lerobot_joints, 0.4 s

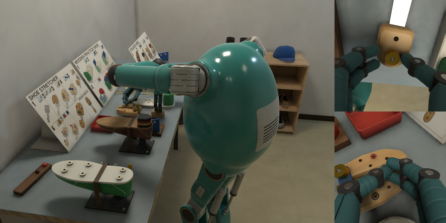R joints 64 13 -32 40 91 -69 12, 572 60 52, -2 80 -60, 100 3 0, 0, tips 0 -5 145, 12 3 146, -12 3 145. L joints 84 29 -80 97 -100 82 31, 388 -9 56, -1 0 -100, 58 -81 -1, 29, tips 0 24 146, 12 -23 147, -12 -23 147. Torso joints 487. Base. Camera -641 1038 834, 60 -64 -48, -73 -68 0
{"right_j1.pos": 64.0, "right_j2.pos": 13.0, "right_j3.pos": -31.9, "right_j4.pos": 40.3, "right_j5.pos": 91.5, "right_j6.pos": -69.2, "right_j7.pos": 12.2, "right_grip.pos": 0, "right_thumb_x.pos": 0.0, "right_thumb_y.pos": -5.5, "right_thumb_z.pos": 144.6, "right_index_x.pos": 11.5, "right_index_y.pos": 2.8, "right_index_z.pos": 146.1, "right_middle_x.pos": -11.5, "right_middle_y.pos": 2.6, "right_middle_z.pos": 145.1, "left_j1.pos": 83.5, "left_j2.pos": 28.7, "left_j3.pos": -80.3, "left_j4.pos": 97.1, "left_j5.pos": -100.1, "left_j6.pos": 81.6, "left_j7.pos": 31.3, "left_grip.pos": 23, "left_thumb_x.pos": 0.0, "left_thumb_y.pos": 23.9, "left_thumb_z.pos": 145.8, "left_index_x.pos": 11.5, "left_index_y.pos": -22.6, "left_index_z.pos": 146.8, "left_middle_x.pos": -11.5, "left_middle_y.pos": -22.7, "left_middle_z.pos": 147.0, "t1.pos": 487.5, "forward.pos": 0.0, "left.pos": 0.0, "turn_left.pos": 0.0}

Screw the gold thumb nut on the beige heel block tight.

{"right_j1.pos": 64.0, "right_j2.pos": 13.0, "right_j3.pos": -31.9, "right_j4.pos": 40.0, "right_j5.pos": 91.3, "right_j6.pos": -69.2, "right_j7.pos": 12.1, "right_grip.pos": 0, "right_thumb_x.pos": 0.0, "right_thumb_y.pos": -3.6, "right_thumb_z.pos": 144.1, "right_index_x.pos": 11.5, "right_index_y.pos": 1.1, "right_index_z.pos": 145.3, "right_middle_x.pos": -11.5, "right_middle_y.pos": 2.8, "right_middle_z.pos": 146.4, "left_j1.pos": 83.8, "left_j2.pos": 27.9, "left_j3.pos": -80.2, "left_j4.pos": 96.1, "left_j5.pos": -99.9, "left_j6.pos": 81.7, "left_j7.pos": 31.0, "left_grip.pos": 9, "left_thumb_x.pos": 0.0, "left_thumb_y.pos": 13.4, "left_thumb_z.pos": 145.9, "left_index_x.pos": 11.5, "left_index_y.pos": -14.0, "left_index_z.pos": 146.8, "left_middle_x.pos": -11.5, "left_middle_y.pos": -12.3, "left_middle_z.pos": 147.0, "t1.pos": 487.2, "forward.pos": 0.0, "left.pos": 0.2, "turn_left.pos": 0.0}
